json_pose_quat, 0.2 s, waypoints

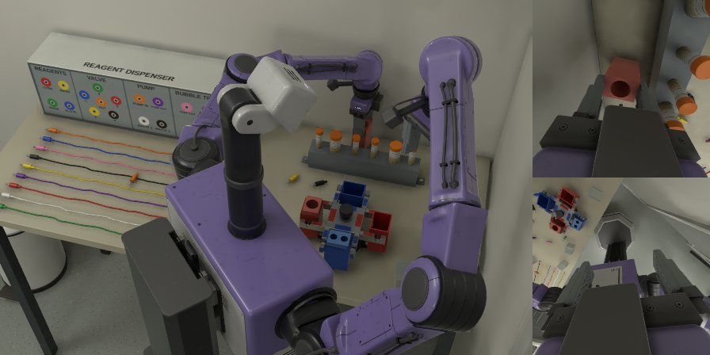R 334 -131 560, 0 0 -100, 0 -100 0, 94. L 624 408 98, 8 6 -100, -83 -54 -10, 50. Base. Camera -307 -727 1414, 33 60 -72, 87 -50 -2
{"right": {"position": [0.334, -0.131, 0.560], "rotation": [0.000, -1.000, 0.000, 0.000], "gripper": 0.094}, "left": {"position": [0.624, 0.408, 0.098], "rotation": [0.045, -0.878, 0.476, -0.022], "gripper": 0.050}, "base": [0.000, 0.000, 0.000]}

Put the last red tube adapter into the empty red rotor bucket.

{"right": {"position": [0.333, -0.131, 0.560]}, "left": {"position": [0.615, 0.402, 0.129], "rotation": [0.043, -0.878, 0.476, -0.020], "gripper": 0.040}}
